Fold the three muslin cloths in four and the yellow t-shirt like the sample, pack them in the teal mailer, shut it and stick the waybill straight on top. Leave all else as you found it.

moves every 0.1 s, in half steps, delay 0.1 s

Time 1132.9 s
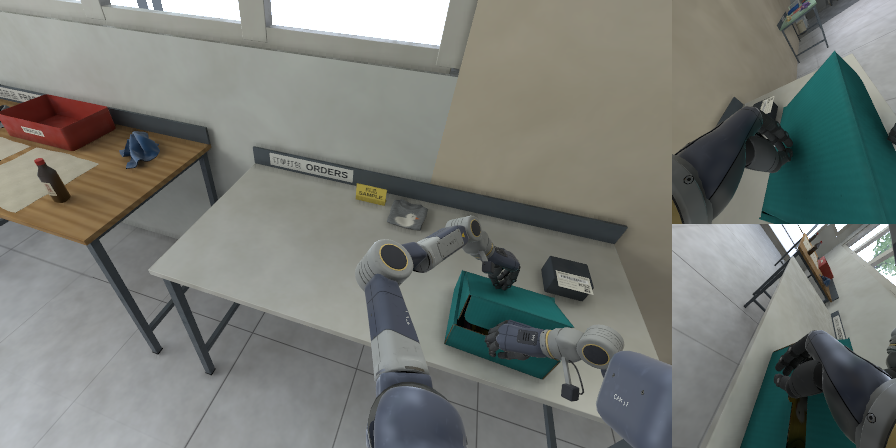C541 R610701360501597525409490541003t515538624i521556626m504556626r488557622l473555609e681684286 L623686404519598493402518496000t515459623i521444626m504444625r487444622l473441609e528627363

Rl492505501 Lt508519504
Lt507519504
Rl492505501 Lt507519504
Lt507519503
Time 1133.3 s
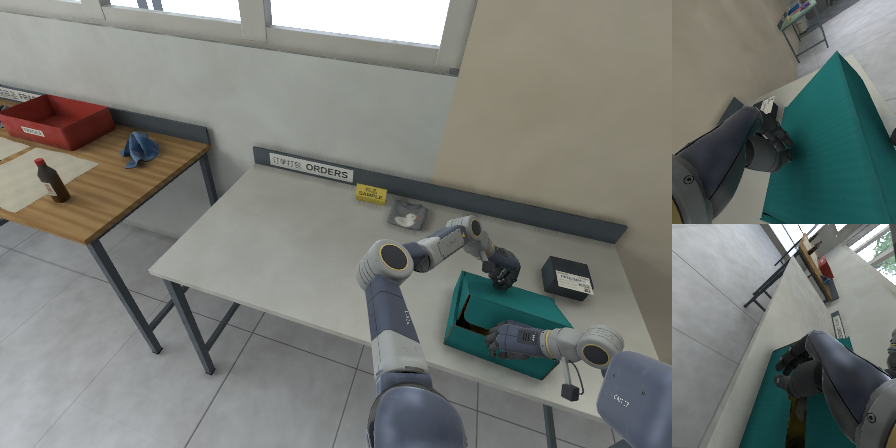C541 R611701360501597525409490541003t515538624i521556626m504556626r488557622l473556609e681684286 L624686404519598493402518496001t516460624i521444626m504444625r487444622l473441609e528627363

Lt507519503
Rl492504501 Lt506519503
hold
hold
L496518493
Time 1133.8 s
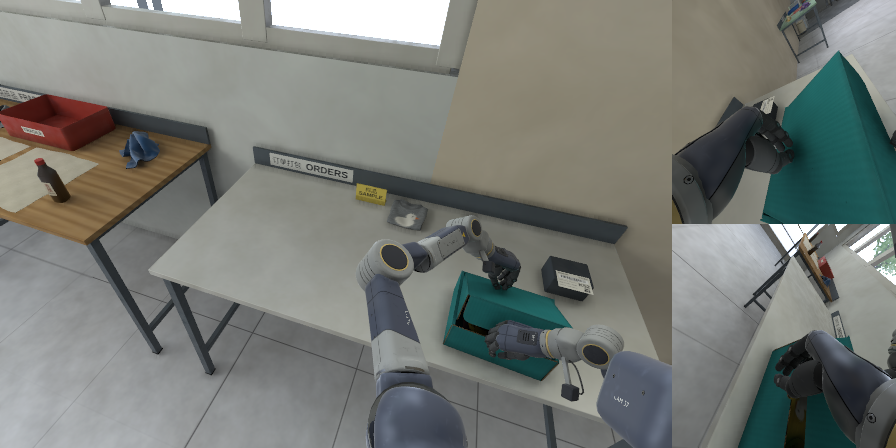C541 R610701360501597525409490541003t515538624i521556626m504556626r488557622l473557609e681684286 L624686404518598493402518496003t516462624i521444626m504444625r487444622l473441609e528627363

L496516493t505519503
R498492498 L497512495
R496490493l492503501 L497510495t504517503
R495490487500500500500 L497508495
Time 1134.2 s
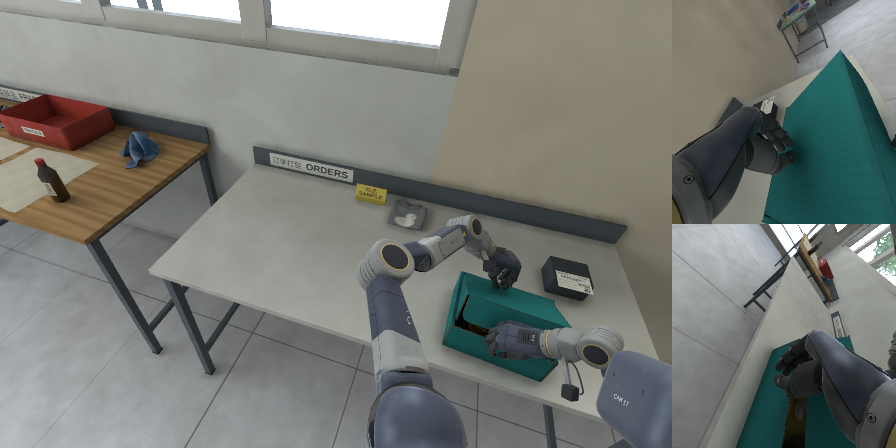C541 R610701360500597525409490541003t515538624i521556626m504556626r488557622l472559610e681684286 L624686404518598493402518496006t517465625i521444626m504444625r487444622l473441609e529627363

R495490485l493501501 L495506495t502513502
R495488485498500502500l494500500 Lt501511502
R495486485l494499500 Lt500508502
R496482491498500502500l494498499 Lt500507501
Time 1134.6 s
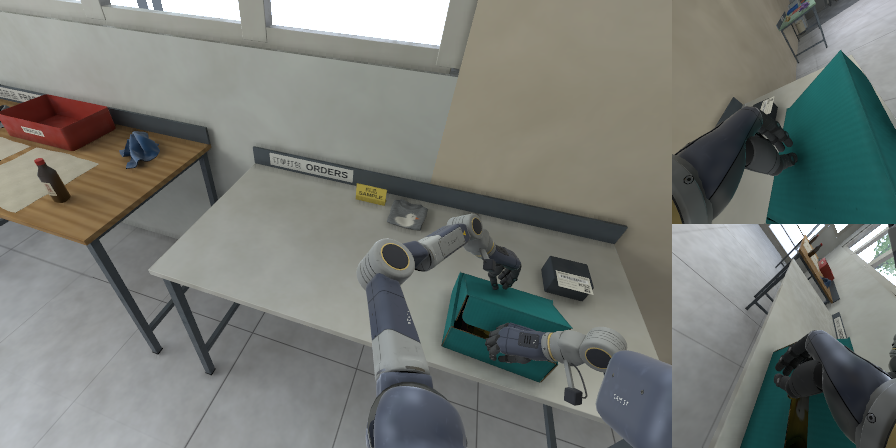C541 R609699356499597523409490540003t515538624i521556626m504556626r488557622l470560610e681684285 L624685404518598492402518497009t518468626i521444626m504444625r487444622l473441609e529627363

R499480496496500501500 Lt499506501
R502478500496500501500l495498499 Lt499505501
R502478502497500503500l495498499 L499512496t500505501
R502476502 Lt500504501
